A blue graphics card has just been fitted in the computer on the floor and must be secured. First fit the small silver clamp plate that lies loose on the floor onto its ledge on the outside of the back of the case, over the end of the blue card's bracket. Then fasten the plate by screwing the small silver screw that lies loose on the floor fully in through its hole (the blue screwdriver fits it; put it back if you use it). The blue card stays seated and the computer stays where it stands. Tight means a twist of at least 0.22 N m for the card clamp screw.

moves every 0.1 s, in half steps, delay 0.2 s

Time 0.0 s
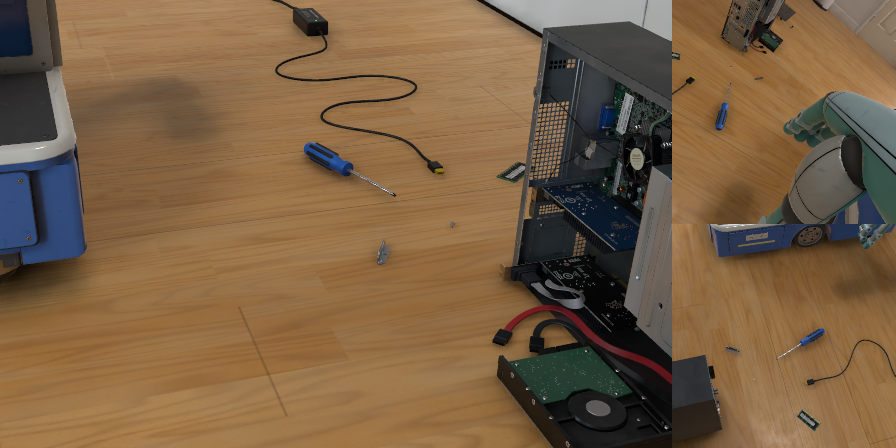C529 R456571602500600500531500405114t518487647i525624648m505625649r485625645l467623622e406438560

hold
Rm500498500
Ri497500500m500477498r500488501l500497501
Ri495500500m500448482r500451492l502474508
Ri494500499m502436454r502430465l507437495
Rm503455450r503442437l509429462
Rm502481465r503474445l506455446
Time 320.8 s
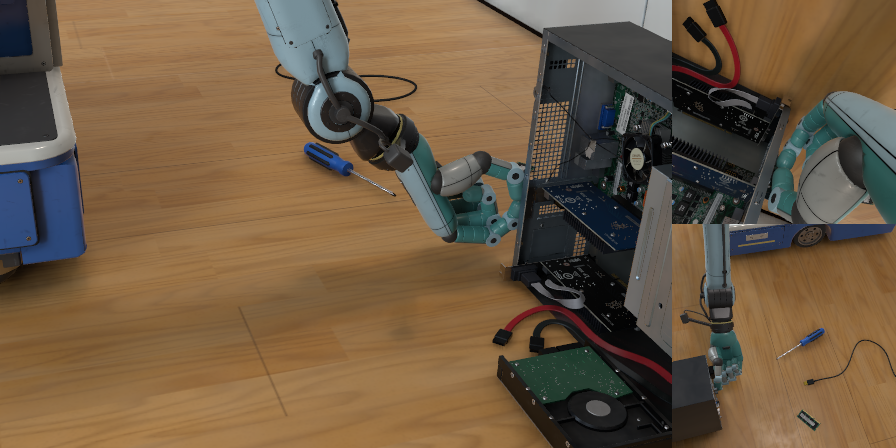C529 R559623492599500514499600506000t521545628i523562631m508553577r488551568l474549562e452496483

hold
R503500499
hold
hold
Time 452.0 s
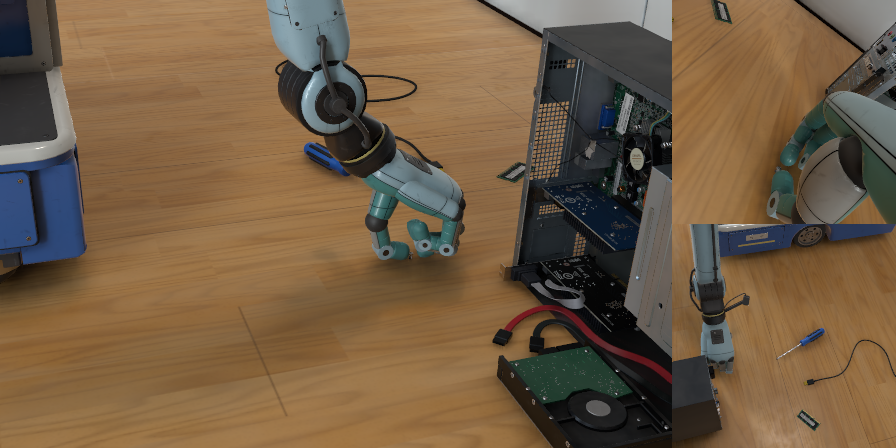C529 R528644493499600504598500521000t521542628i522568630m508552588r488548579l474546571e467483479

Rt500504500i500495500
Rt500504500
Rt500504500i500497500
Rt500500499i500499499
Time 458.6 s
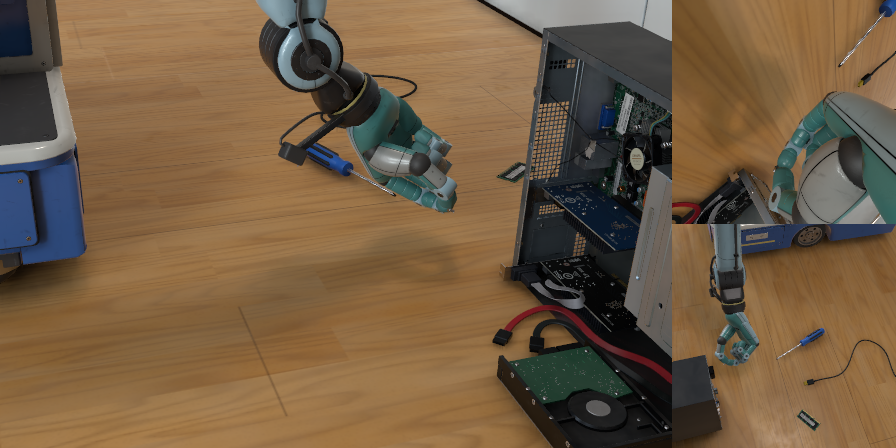C529 R540626495586539467499566575000t521546628i523563630m508553577r488551568l474549562e462476489

R523494498466464486500
R524494496466466486500
R526496492465466488500
R529496492465466488500
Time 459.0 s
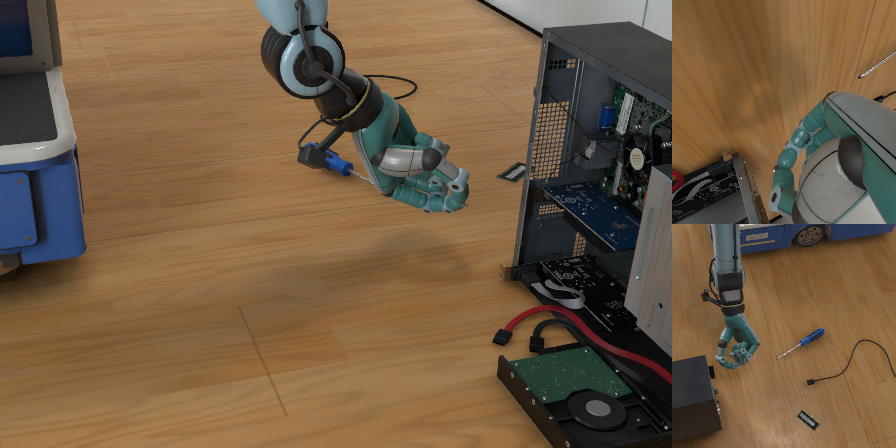C529 R544625495594528478491578562000t521546628i523563630m508553577r488551568l474549562e462479488

R529498492465466488500
R529496492466466486500
R529498492466466486500
R527498491466466486500
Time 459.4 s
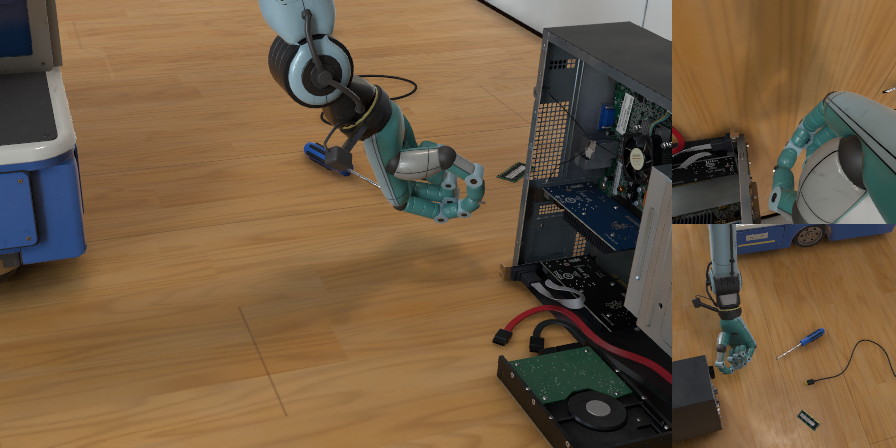C529 R548624495598518491487589544000t521546628i523563630m508553577r488551568l474549562e461482486

R528498493466466486500
R525500494465466488500
R525502494465468488500
R526500495465468488500
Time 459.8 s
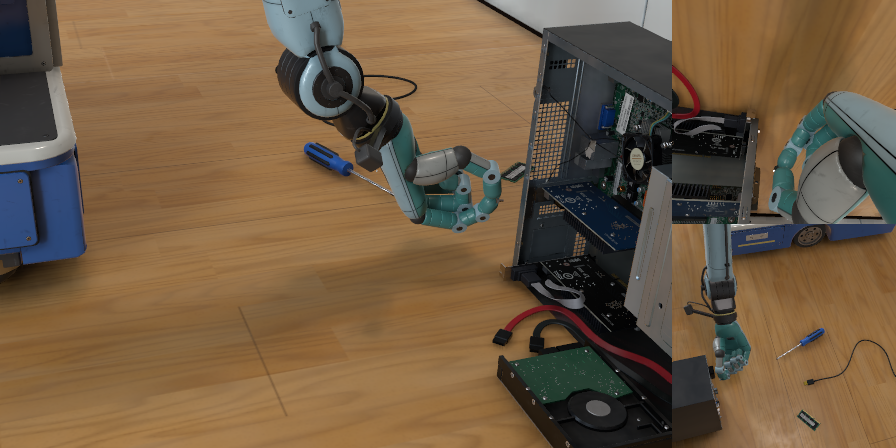C529 R552623494599511507488596525000t521546628i523563630m508553577r488551568l474549562e460485484

R522502495470472488500
R518502497474476489500
R511500497483484494500
hold
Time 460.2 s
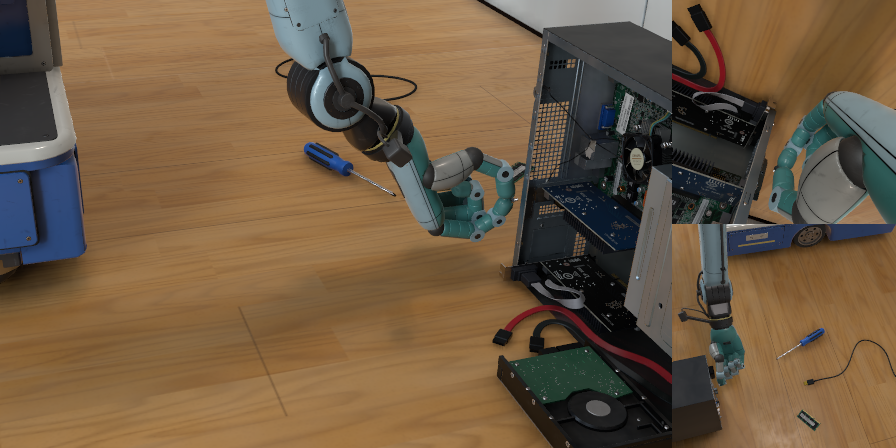C529 R556623494598507520491599508000t521546628i523563630m508553577r488551568l474549562e459488482

hold
hold
R500500500
hold
hold
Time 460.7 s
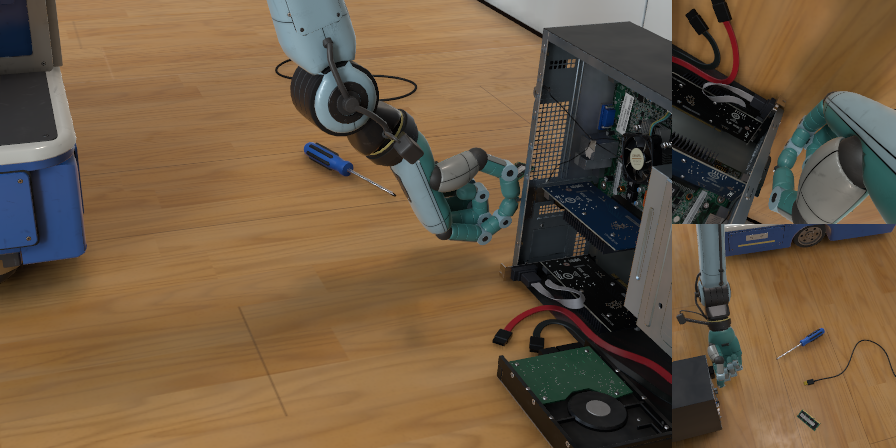C529 R557623494597507525493600502000t521546628i523563630m508553577r488551568l474549562e459489482

R502498497
R504498493
R506496490
R506498490
R505498491
hold
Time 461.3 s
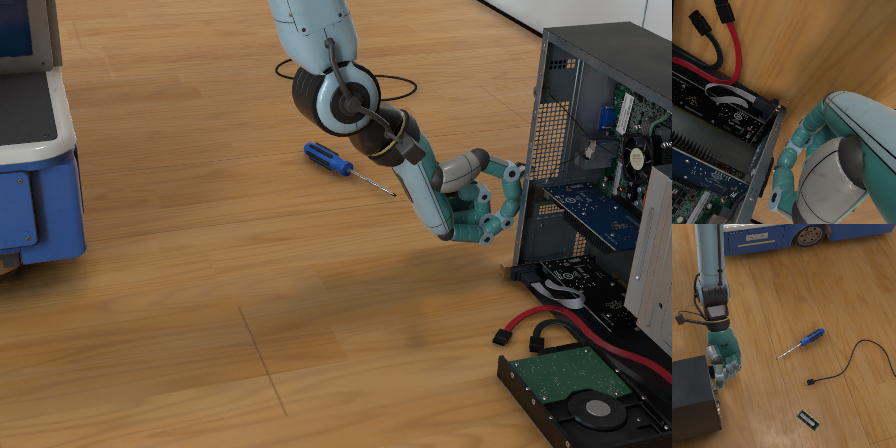C529 R557623493597507525493600502000t521546628i523563630m508553577r488551568l474549562e459489481

R502500497
hold
hold
hold
hold
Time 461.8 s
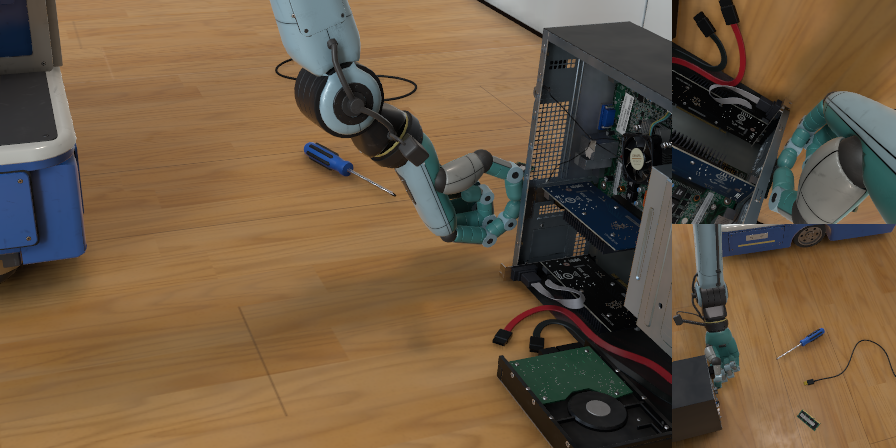C529 R558623492597507525493600502000t521546628i523563630m508553577r488551568l474549562e459489480

hold
hold
R500498500
hold
hold
hold
R503498499
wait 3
R500500500
